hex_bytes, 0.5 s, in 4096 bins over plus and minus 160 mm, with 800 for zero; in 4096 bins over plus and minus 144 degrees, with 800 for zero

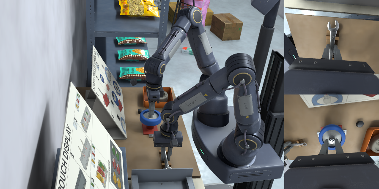R 95 923 1369, 0 100 0, -9 0 100, 21. L 154 1002 1147, 0 100 0, -100 0 -8, 13. Camera 1025, 3 52 85, 100 -6 0

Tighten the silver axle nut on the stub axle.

8058018047FE8004AACF6800800800800800800FFF
